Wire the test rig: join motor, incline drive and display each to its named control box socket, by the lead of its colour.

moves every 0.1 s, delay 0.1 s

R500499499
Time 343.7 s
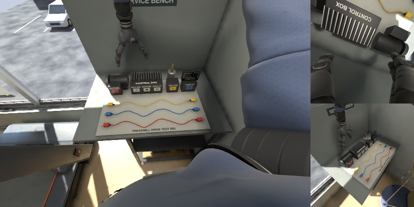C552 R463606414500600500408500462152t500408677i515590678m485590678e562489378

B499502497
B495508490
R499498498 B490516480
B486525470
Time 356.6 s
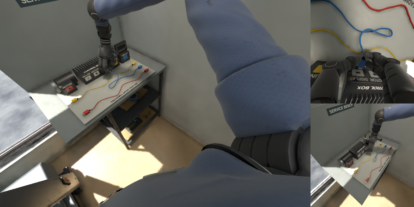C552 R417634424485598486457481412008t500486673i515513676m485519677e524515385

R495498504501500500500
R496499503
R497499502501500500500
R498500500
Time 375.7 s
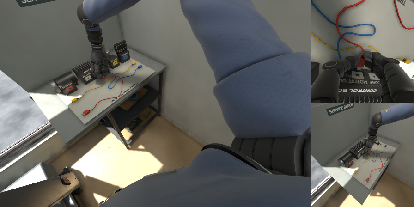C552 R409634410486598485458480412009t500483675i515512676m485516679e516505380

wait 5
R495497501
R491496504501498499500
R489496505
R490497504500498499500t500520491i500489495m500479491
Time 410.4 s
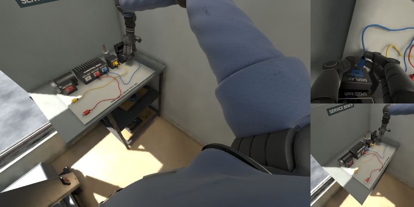C552 R450634462487598484460480411009t500484674i515513676m485516679e528522388

hold
hold
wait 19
R497498501502499500500
R494497503503498500500
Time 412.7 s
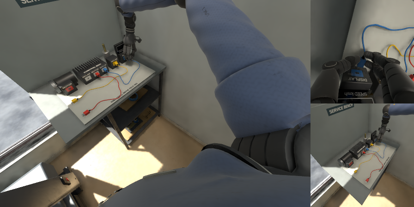C553 R450634463487598485460481410009t500484674i515513676m485516679e528521388

R493496504503498500500
R494497503
R496499502502499500500
R497500501
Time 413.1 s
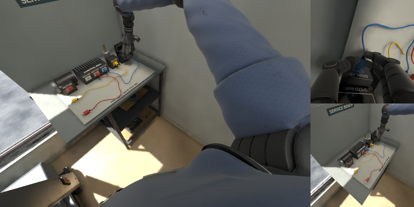C553 R447634465487598488462484409009t500484674i515513676m485516679e526521387

R498499500
hold
hold
hold
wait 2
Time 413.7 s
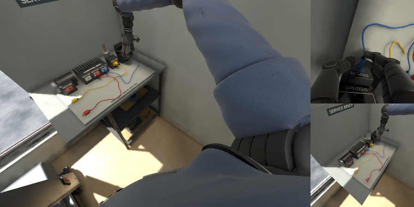C553 R447634465487599488462484409009t500484674i515513676m485516679e525522387

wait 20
R499499499500500499500
R497500499500501499500
R496501499
R498500499
R500499500
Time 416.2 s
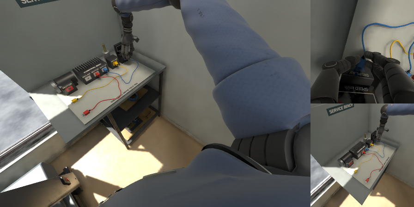C553 R446634465488599488462485409009t500484674i515513676m485516679e523522387

R500499500
R499499499
R498499498
R497499499
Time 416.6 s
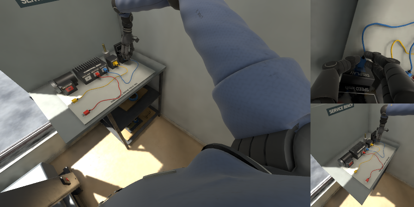C552 R446634466488599488462485409009t500484674i515513676m485517679e522523387

R497499500
R496498501
R495498502
hold
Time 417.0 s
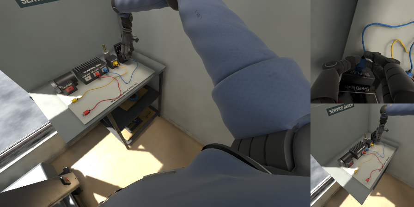C552 R445634466488599488461484409008t500484674i515513676m485517679e520523387

hold
hold
R495499502
R493499504
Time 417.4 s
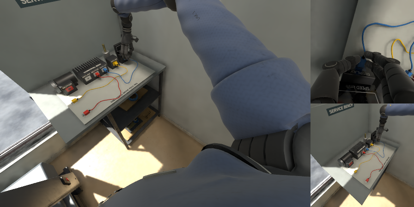C552 R445634467488599488461484409008t500484674i515513676m485517679e519524387

R491499505
R490498505
R492499504
hold
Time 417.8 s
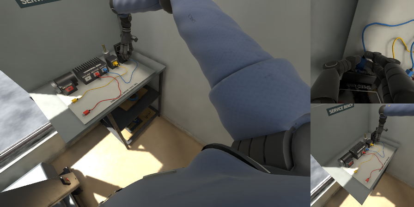C552 R444635468489599487461484409008t500485674i515514677m485518679e515525387

R495498501
R498498499
R500498498
R501498496
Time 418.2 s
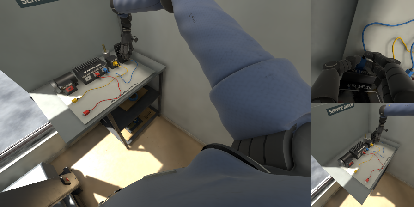C552 R444635468488599488462484409008t500485674i515514677m485518679e518524387

hold
hold
R498498498
R497498499
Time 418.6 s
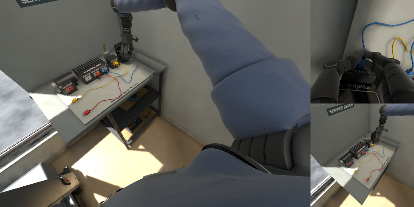C553 R445635467488599488461484409008t500485674i515514676m485517679e520524386

R497498499
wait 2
Rt500524488i500481492m500473488
R499498500t500510495i500493496m500487493
Rt500493501i500507500m500503498
